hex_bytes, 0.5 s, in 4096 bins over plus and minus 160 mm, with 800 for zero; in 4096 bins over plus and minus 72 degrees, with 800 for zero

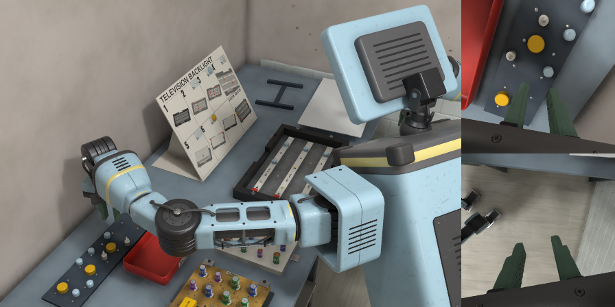R 548 882 1366, 0 100 1, 12 -1 99, 36. L -314 949 1022, 1 100 1, -97 0 24, 26. Base. Camera 1025, 0 59 81, 100 -1 0

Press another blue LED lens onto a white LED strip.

800800800800800800AC889C8728EE800800800C47800800800
